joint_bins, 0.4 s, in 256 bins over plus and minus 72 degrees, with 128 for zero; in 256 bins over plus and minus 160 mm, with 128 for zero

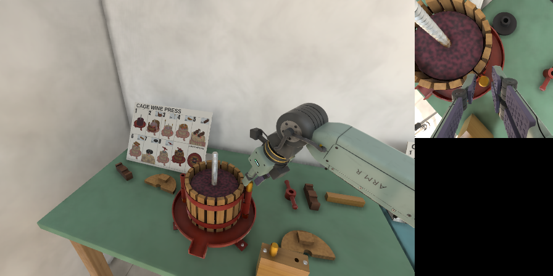R joints 69 102 -69 120 -74 76 11, 686 32 230, 31 31 -90, 70 -71 0, 24. Torso joints 611. Base. Camera 242 27 615, 82 26 -51, 30 -95 0

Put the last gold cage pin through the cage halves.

135 129 138 129 137 135 122 81 128 128 128 128
